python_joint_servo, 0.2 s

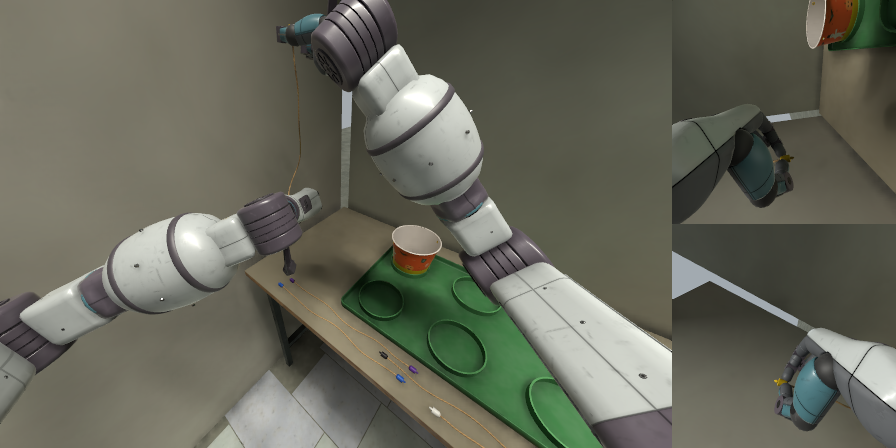R joints 97 15 -39 110 14 -75 136, 809 95 1459, 56 83 6, 83 -55 -11, 0, tips 24 44 133, 28 68 135, 9 56 78. L joints 86 42 -60 128 8 -83 0, 751 128 1095, 71 53 -46, -64 76 -12, 0, tips 24 -44 133, 27 -69 135, 9 -56 78. Torso joints 440. Base. Head 0 35. Camera 223 0 1412, 82 0 -57, 0 -100 0
right.servo_j([1.698, 0.256, -0.679, 1.927, 0.247, -1.303, 2.368])
right.gripper.move(0.000)
right.move_thumb(0.024, 0.044, 0.133)
right.move_index(0.028, 0.068, 0.135)
right.move_middle(0.009, 0.056, 0.078)
left.servo_j([1.501, 0.734, -1.050, 2.240, 0.133, -1.450, -0.002])
left.gripper.move(0.000)
left.move_thumb(0.024, -0.044, 0.133)
left.move_index(0.027, -0.069, 0.135)
left.move_middle(0.009, -0.056, 0.078)
torso.move(0.440)
base.move(0.000, 0.000, 0.000)
head.move(0.002, 0.610)

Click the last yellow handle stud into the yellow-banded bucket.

right.servo_j([1.689, 0.372, -0.679, 1.897, 0.485, -1.246, 2.197])
right.move_thumb(0.026, 0.052, 0.130)
right.move_index(0.029, 0.061, 0.131)
left.servo_j([1.504, 0.685, -0.980, 2.231, 0.272, -1.606, 0.083])
left.move_thumb(0.025, -0.051, 0.129)
left.move_index(0.028, -0.062, 0.131)
torso.move(0.439)
